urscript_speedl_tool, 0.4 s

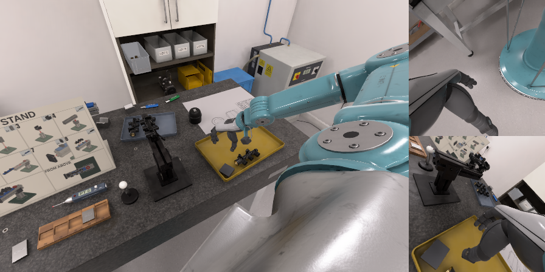R 74 519 473, 1 100 0, -81 1 59, 59, tips 15 10 124, 21 84 126, 4 84 126. L -198 895 -341, 35 88 -32, 66 -47 -59, 96, tips 15 12 123, 21 -106 124, 4 -106 125. Base. Head -48 45. Camera 1476, 0 71 71, 100 0 0

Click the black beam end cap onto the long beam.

speedl(in_tool([0.060, -0.030, 0.065, 0.00, 0.00, 0.04]), a=5) # right
rq_move(97) # right
set_thumb([0.000, 0.000, 0.000]) # right
set_index([0.000, 0.000, 0.000]) # right
set_middle([0.000, 0.000, 0.000]) # right
speedl(in_tool([0.000, 0.000, 0.000, 0.00, 0.00, 0.00]), a=5) # left
rq_move(0) # left
set_thumb([0.000, 0.000, 0.000]) # left
set_index([0.000, 0.000, 0.000]) # left
set_middle([0.000, 0.000, 0.000]) # left
set_base([0.000, 0.000, 0.000])
set_head([0.00, 0.00])
